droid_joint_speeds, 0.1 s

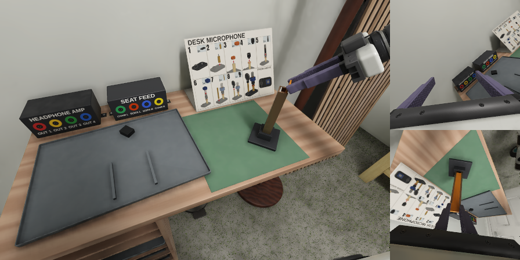R joints 69 84 -56 94 -61 69 136, 508 -380 225, 45 55 -71, -78 63 0, 27. L joints -12 54 58 141 -106 73 -11, 430 389 350, 95 -14 -28, -25 -88 -40, 128. Torso joints 386. Base. Head -13 46. Camera 148 -18 494, 68 -16 -72, -22 -97 0

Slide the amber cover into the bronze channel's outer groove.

[-0.01, 0.00, -0.01, 0.00, 0.00, -0.01, -0.01, 0.54, 0.00, 0.00, 0.00, 0.00, 0.00, 0.00, 0.00, 0.00, 0.000, 0.000, 0.000, 0.00, 0.00, 0.00]
